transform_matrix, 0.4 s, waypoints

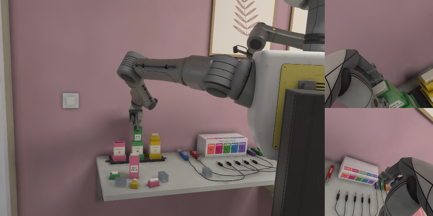R 610 93 456, 0 0 -100, 100 0 0, 104, tips 9 -10 133, 25 112 135, 7 113 135, -11 113 131. L 732 625 186, 1 -1 -100, -91 -42 0, 19, tips 15 -31 134, 26 -65 136, 6 -66 135, -11 -47 60. Camera -765 304 563, 98 12 -17, 13 -99 5
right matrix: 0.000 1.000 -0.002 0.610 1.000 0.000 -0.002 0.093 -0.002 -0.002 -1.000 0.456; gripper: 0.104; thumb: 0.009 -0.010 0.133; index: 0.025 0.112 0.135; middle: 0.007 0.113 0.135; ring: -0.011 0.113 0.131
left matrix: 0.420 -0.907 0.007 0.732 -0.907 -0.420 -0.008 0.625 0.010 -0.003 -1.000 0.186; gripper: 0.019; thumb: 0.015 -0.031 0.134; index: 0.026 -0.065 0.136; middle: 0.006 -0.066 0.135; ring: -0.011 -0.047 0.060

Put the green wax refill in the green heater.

right matrix: 0.000 1.000 -0.001 0.611 1.000 0.000 -0.001 0.093 -0.001 -0.001 -1.000 0.455
left matrix: 0.421 -0.907 0.008 0.732 -0.907 -0.421 -0.007 0.626 0.010 -0.005 -1.000 0.134; gripper: 0.004; thumb: 0.014 -0.054 0.127; index: 0.023 -0.053 0.132; middle: 0.007 -0.056 0.131; ring: -0.011 -0.046 0.060
